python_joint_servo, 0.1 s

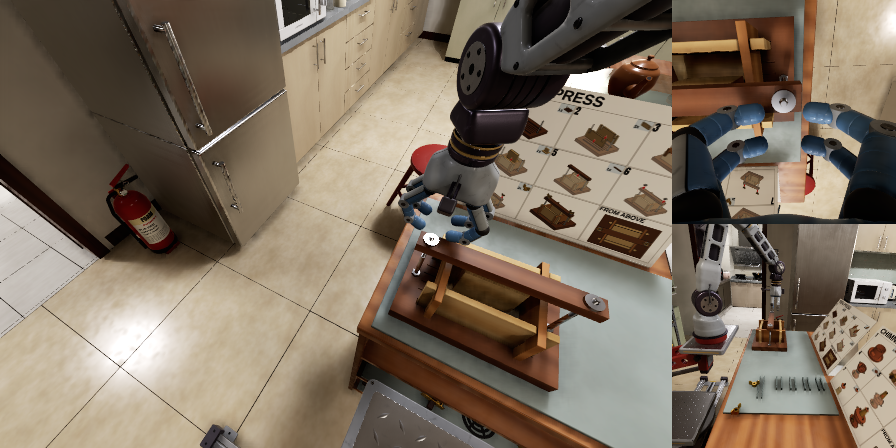R joints -32 9 127 0 44 -58, 632 212 166, 0 0 -100, 1 100 0, 33, tips 18 -24 131, 18 25 131, -18 24 131, -18 -24 131. Torso joints 368. Base. Camera 294 226 534, 55 29 -78, 47 -88 0
arm.servo_j([-0.561, 0.161, 2.216, 0.006, 0.764, -1.008])
arm.gripper.move(0.033)
arm.move_thumb(0.018, -0.024, 0.131)
arm.move_index(0.018, 0.025, 0.131)
arm.move_middle(-0.018, 0.024, 0.131)
arm.move_ring(-0.018, -0.024, 0.131)
torso.move(0.368)
base.move(0.000, 0.000, 0.000)

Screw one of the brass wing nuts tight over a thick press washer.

arm.servo_j([-0.561, 0.142, 2.201, 0.006, 0.799, -1.007])
arm.move_ring(-0.018, -0.025, 0.131)
